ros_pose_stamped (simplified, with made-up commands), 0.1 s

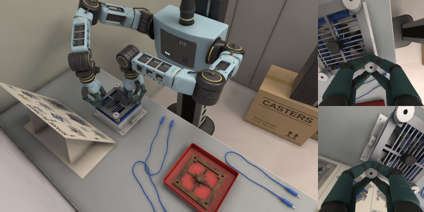R 515 -144 109, 0 0 -100, -45 90 0, 0, tips 19 -5 131, 19 6 131, -19 6 131, -19 -5 131. L 392 -22 108, 0 0 -100, -97 25 0, 0, tips 19 5 130, 19 -6 131, -19 -5 131, -19 6 132. Base. Camera 786 460 806, -47 -41 -78, -63 78 -3
right_pose: {position: {x: 0.5149, y: -0.1445, z: 0.1089}, orientation: {x: -0.229, y: 0.973, z: -0.001, w: 0.000}}
right_gripper: {position: 0.0000}
right_thumb: {thumb_x: 0.0191, thumb_y: -0.0049, thumb_z: 0.1313}
right_index: {index_x: 0.0186, index_y: 0.0061, index_z: 0.1311}
right_middle: {middle_x: -0.0186, middle_y: 0.0060, middle_z: 0.1312}
right_ring: {ring_x: -0.0186, ring_y: -0.0053, ring_z: 0.1308}
left_pose: {position: {x: 0.3924, y: -0.0225, z: 0.1085}, orientation: {x: -0.613, y: 0.790, z: 0.000, w: 0.001}}
left_gripper: {position: 0.0000}
left_thumb: {thumb_x: 0.0191, thumb_y: 0.0054, thumb_z: 0.1303}
left_index: {index_x: 0.0186, index_y: -0.0059, index_z: 0.1311}
left_middle: {middle_x: -0.0186, middle_y: -0.0049, middle_z: 0.1309}
left_ring: {ring_x: -0.0186, ring_y: 0.0064, ring_z: 0.1316}
base: {forward: 0.0000, left: 0.0000, turn_left: 0.000}

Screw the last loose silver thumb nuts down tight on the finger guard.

right_pose: {position: {x: 0.5146, y: -0.1448, z: 0.1093}, orientation: {x: 0.109, y: 0.994, z: 0.000, w: 0.000}}
right_thumb: {thumb_x: 0.0189, thumb_y: 0.0054, thumb_z: 0.1265}
right_index: {index_x: 0.0186, index_y: -0.0078, index_z: 0.1241}
right_middle: {middle_x: -0.0186, middle_y: -0.0079, middle_z: 0.1242}
right_ring: {ring_x: -0.0186, ring_y: 0.0071, ring_z: 0.1239}
left_pose: {position: {x: 0.3922, y: -0.0216, z: 0.1090}, orientation: {x: -0.318, y: 0.948, z: 0.000, w: 0.001}}
left_thumb: {thumb_x: 0.0190, thumb_y: -0.0016, thumb_z: 0.1272}
left_index: {index_x: 0.0186, index_y: 0.0079, index_z: 0.1239}
left_middle: {middle_x: -0.0186, middle_y: 0.0081, middle_z: 0.1245}
left_ring: {ring_x: -0.0186, ring_y: -0.0085, ring_z: 0.1242}
base: {forward: 0.0001, left: 0.0002, turn_left: 0.000}
